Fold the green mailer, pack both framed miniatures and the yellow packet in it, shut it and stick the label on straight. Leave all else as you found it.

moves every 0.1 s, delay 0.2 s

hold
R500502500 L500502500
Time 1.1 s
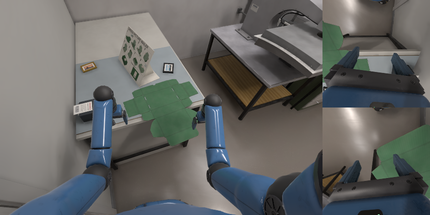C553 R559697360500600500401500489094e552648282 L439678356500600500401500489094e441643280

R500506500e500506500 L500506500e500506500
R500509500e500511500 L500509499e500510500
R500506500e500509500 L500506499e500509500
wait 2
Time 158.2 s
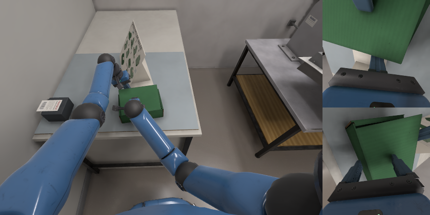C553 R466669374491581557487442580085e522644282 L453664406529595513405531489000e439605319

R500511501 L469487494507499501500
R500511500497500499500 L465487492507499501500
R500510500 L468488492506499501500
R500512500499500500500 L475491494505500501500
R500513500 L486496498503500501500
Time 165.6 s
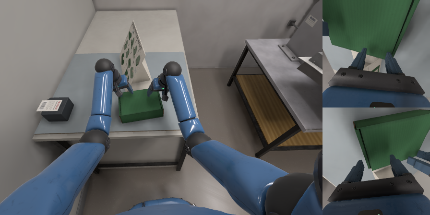C553 R491659392468592523407474475075e532632307 L451661396521595522404524488062e441624305

R493501513493500497500 L496498497497500499500
R495500510494501498500 L497498497497500499500
R498500506 L498498498
R500500502
hold
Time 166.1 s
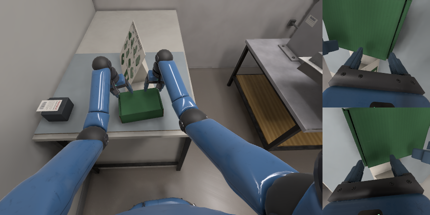C553 R487660400473596508405476479075e527615321 L449661394522596516404524486074e439622307

R500499499
hold
hold
hold
hold
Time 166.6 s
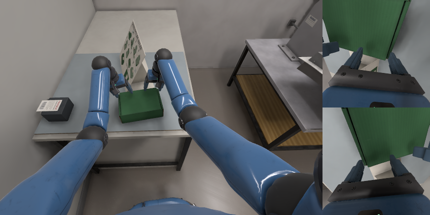C553 R487660401474596507405476480075e526614322 L448660394522596516404524486074e439622307

hold
R499506500 L501506499500499500500
R498512500500499500500 L501511500
R498511500 L501510500
R497506500 L502505501
R496502500 L503502501
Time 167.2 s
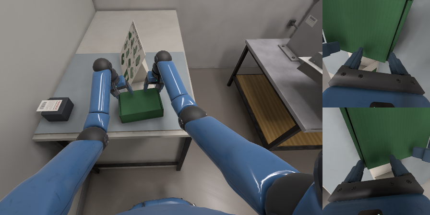C553 R486664401474596507405476479075e526614322 L449663394522596516404524485074e439623307

R496500499 L504500501
R497499499 L504500500
L504499500501500500500
R497498498502500501500 L503497499502500500500
R497495498504500502500 L503495499504500500500
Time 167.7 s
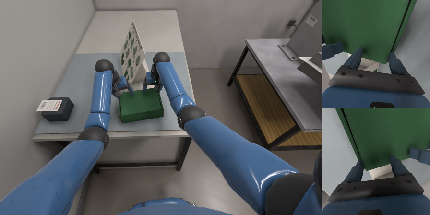C553 R485665402474596507405476479076e526614322 L450665394521596516404523485075e440623307

R498491497507499503500 L503491498508500500500
R498488496510499504500 L503487497511501500500
R498486495511499505500 L504486496513501500500
R499486494511499505500 L504486496513501500500
R498491496508500503500 L503490497508501500500
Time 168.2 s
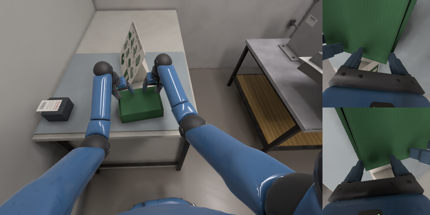C553 R485661401471594519406476476076e527621316 L450661393520594528404524488075e441628301

R497496498 L503496499
hold
hold
R499494496505499503500 L504494498506501500500
R500487492511499505500 L505487495512502500500
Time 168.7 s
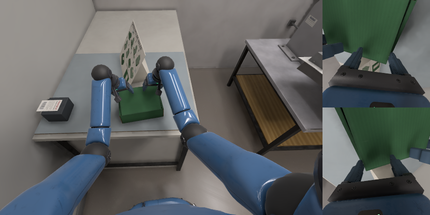C553 R485658400469591528407476474076e529627311 L450658393519591537403524490075e441633296

R501482488514499506500 L506482490516502500500
R500480486516498506500 L506479487518502500500
R501479483517498506500 L506478484518502500500
R501478481517498507500 L507478482518503500500
R501479478516497507500 L507479480518503500500
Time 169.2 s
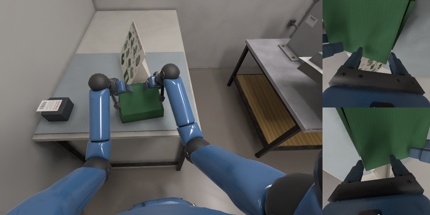C553 R486650395462580547409476467076e532636301 L451650388519580558403524498076e441640286

R502481476517497507500 L507480477518503500500
R502483473517497507500 L508482474519504501500
R503485471517496506500 L509484472519504501500
R503488469517496506500 L509487471519504501500
R503492468517496506500 L509491470518504501500
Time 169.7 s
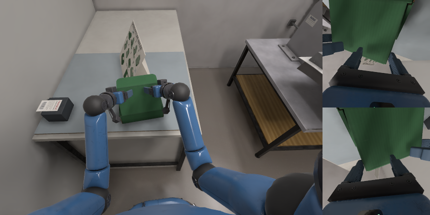C553 R489640383453556568413479456077e539647281 L453640376520556580403520510076e442650264

R503496468517496506500 L509494470518504501500
R503499468517496505500 L509498470518504502500
R503502469517497504500 L509501470518503502500
R502505471516498504500 L509504472517502502500
R501507474514498503500 L509506476514502502500
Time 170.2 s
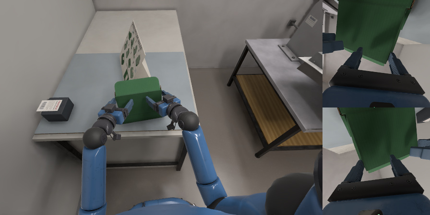C553 R492636367446527580416489447077e548653255 L456637360523527594403511520076e442654235

R501507479511498503500 L507507480511502502500
R504506488506498502500 L501506487507502501500
R507505494502498500500 L495505492
R513506493 L490506489500501500500
R517507489 L488506483
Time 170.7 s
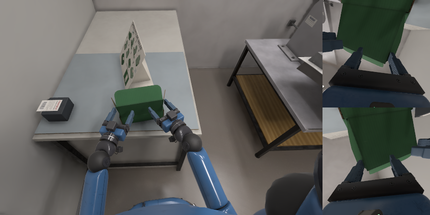C553 R495639357444507583417497444075e555652236 L457639349523506597403504523074e442650215

R512504491 L492503486
R505500496
L500500500
hold
hold
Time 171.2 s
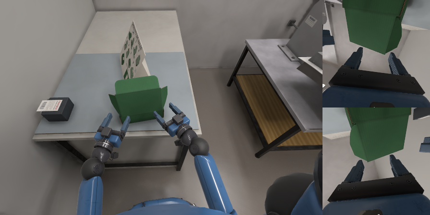C553 R500641353443507582418497443075e556651230 L453641344523507597403503523074e444649209

hold
R500500499
R501500499
hold
hold
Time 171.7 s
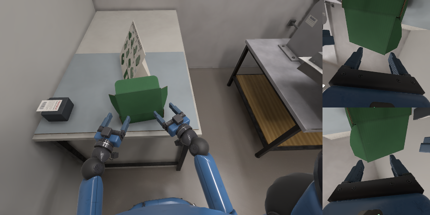C553 R500641353443507582418497443075e556651230 L453641344523507597403504523074e444649208

hold
R506498511491493504460 L487500506495506508519
R511495520482485509460 L473500511489512516500
R514492524479482510460 L465500514487515519500
R515493524478482509500 L463503515486515520500
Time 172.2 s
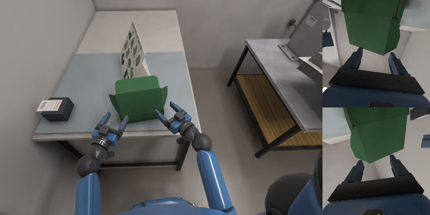C553 R502640357437512577422488438075e554652233 L449641346529514595404497529074e446649212

R515493523478481509460 L464503515485516521500
R514492521478481510473 L465503515485516521500
R511491520478482510500 L469505518485515520500
R507490520479482509500 L473507522485515520500
R499491522479481509500 L477508527485516521500
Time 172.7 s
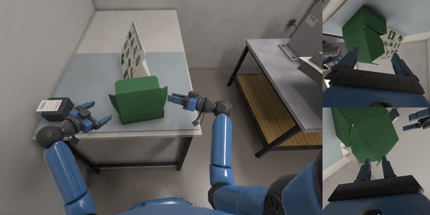C553 R510636368412521543453447429026e551652265 L430642354542550576423474559093e439653244

R491492524478481510500 L481509532486516521500
R486493524479482510500 L483510533486515520500
R485493523480483509500 L484509531487514519500
R487493520482485507500 L486506524490511515500
R489494516484487506500 L489504517492508512500
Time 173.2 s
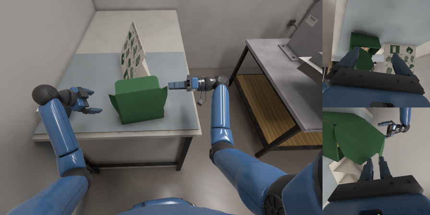C553 R507632381401512502489416447022e556640298 L419647370534581547456470585093e425643277

R489495512487489506500 L492504513494507510500
R483496505492494503500 L495502508497504506500
R475499498
R474501494
R478500494
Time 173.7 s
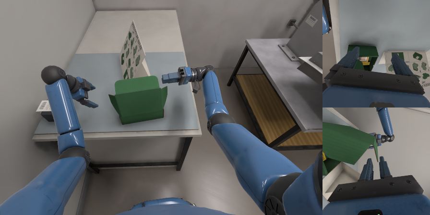C554 R499628387402500481506406467022e554622319 L414650378524591532473474593093e423633292

R488500497
hold
R501500500
R501500500
hold
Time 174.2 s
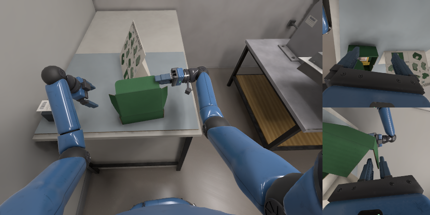C553 R492629386402500482506406467022e550624317 L414650379524591533473474593093e424633293

hold
R500499499 L499499499
R500499499
R500499499
hold
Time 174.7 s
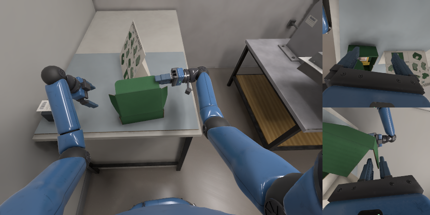C553 R492629386402500482506406467022e550624317 L414649379524591533473474593093e423633292

hold
R500499498501500501478
R499499496
hold
R500499498501499500500
R501497495504499500500
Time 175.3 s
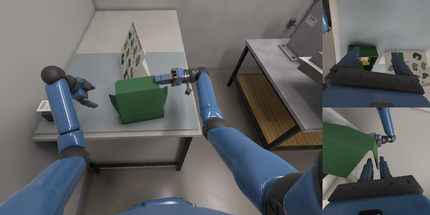C553 R491628385402500482507406466022e549625316 L414649378524591533473474593093e423633292

R502496490507500501500
R504495484511500502500
R505494478514500503500
R505494474517500504500 L500499499
R506495471518500504500
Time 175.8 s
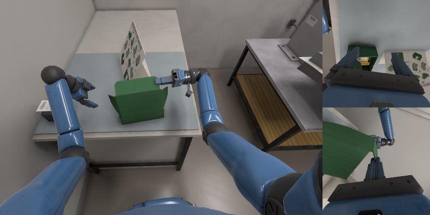C553 R492627381402500481508410456002e550629312 L414650378524591533473474593093e423633292

R506497470519499504500
R506500470519499504500
R506503470519499504500
R505505470519499504500
R505507471520499504500
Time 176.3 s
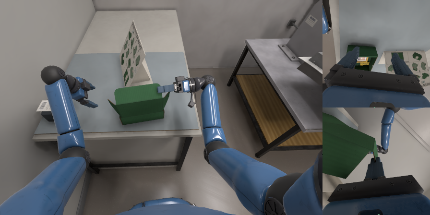C553 R495625366402500482513432428002e551640298 L414649379524591533473474593093e423633292

R505510472520499504500
R505513473519499504500
R505515475519499503500
R505517476519499503500
R505519477519499504500
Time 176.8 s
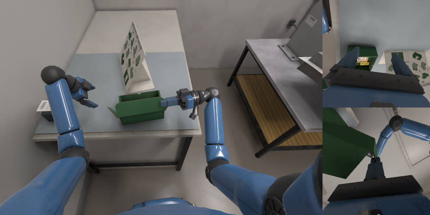C553 R498629350402500482517464408002e551647283 L414649379524591533473474593093e423633293

R505521479520500504500
R504522481519500504500
R503522484518500503500
R503521487516500503500
R502517490512500502500
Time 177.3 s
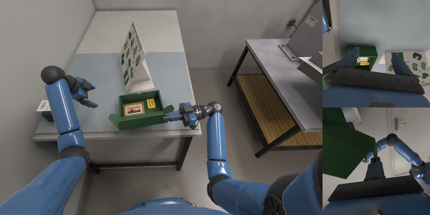C553 R500639338402500482518500402002e551652270 L414649379524591533473474593093e423633293

R501512494508500501500
R500507498504500501500
R500503500
R500501501500500500500
hold
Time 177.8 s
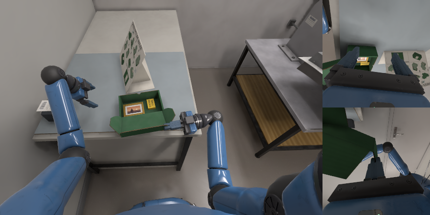C553 R501647332402500482518521404002e551653264 L414649379524591533473474593093e423633293

L502501500499500500500
L516503501497501499500
L531505502496502498500
L542507503495502497500
L547509502493503496500
L548509502493503496500
